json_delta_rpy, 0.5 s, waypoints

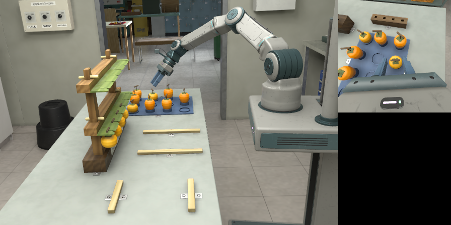R 638 -399 94, 59 27 -76, 40 -92 -1, 42. Base. Camera 280 1264 581, 16 -92 -36, -99 -15 -5

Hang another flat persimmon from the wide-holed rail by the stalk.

{"arm": {"position": {"x": 10.5, "y": 4.5, "z": -23.6}, "rotation": {"roll": -0.3, "pitch": -0.4, "yaw": -0.5}}, "base": {"forward": 0.1, "left": 0.0, "turn_left": 0.0}}
